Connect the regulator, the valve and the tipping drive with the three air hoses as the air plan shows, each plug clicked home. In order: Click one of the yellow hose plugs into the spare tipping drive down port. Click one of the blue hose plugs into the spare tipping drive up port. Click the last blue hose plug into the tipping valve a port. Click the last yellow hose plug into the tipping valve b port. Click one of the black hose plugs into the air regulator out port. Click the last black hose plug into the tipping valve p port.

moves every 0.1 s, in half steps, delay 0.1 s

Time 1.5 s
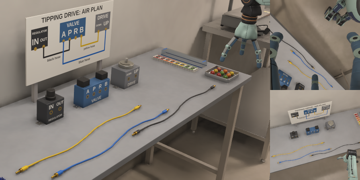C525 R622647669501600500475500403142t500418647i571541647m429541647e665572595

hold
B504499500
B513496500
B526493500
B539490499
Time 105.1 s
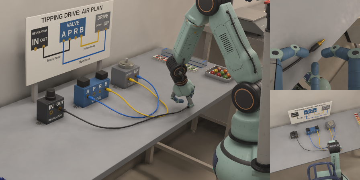C525 R583721716535584542593473477030t500477633i520512633m480512633e582589659

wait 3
R501500499
hold
hold
R507508507500502500500
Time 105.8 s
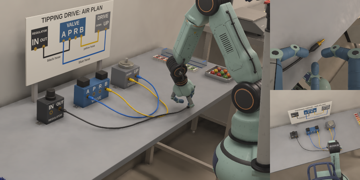C525 R583721716535584542593473477030t500477633i520512633m480512633e582589659

R514516517500504500500
R519526524
R517530522500502500500
R510526513500502500500
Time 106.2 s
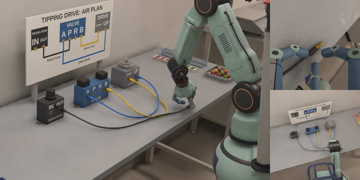C525 R586724719536584541593473475030t500477633i520511633m480512633e581592663

R504518504
hold
R500502500
hold
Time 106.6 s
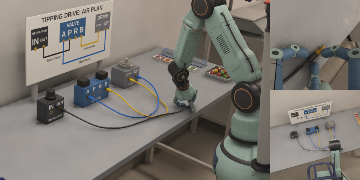C525 R587728720536584541593473474030t500477633i520511633m480512633e580595667

hold
R500504500t500505500i496497500m504497500
hold
R501506499i496498500m504497500
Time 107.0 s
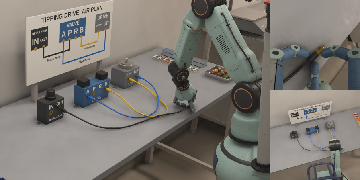C525 R587729720536584541593473474026t500479632i518510633m482511633e580595667

R503506500t500504500i495498500m504497500
Ri496498500m504497500
Rt500503500i496498500m504497500
Rt500499500i500499500m504497500
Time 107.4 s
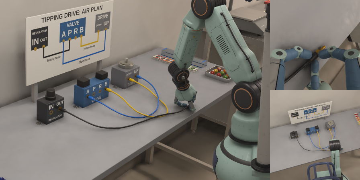C525 R587729720536584541593473474016t500484632i514508633m487508633e580595667

Rt500500499i498499498m502499498
Rt500502498i495497497m504498496
hold
Rm503498498
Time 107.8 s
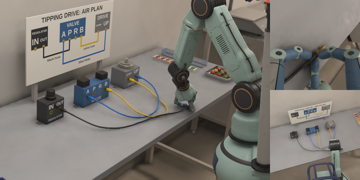C525 R587729720536584541593473474014t500484632i514507631m488507632e580595667

R500502500503500497500i497499499
R499500499507500493500t500503499i498499500
R499498499514500486500m503497498
R497492497521500481500t500504498i497498499m505495496
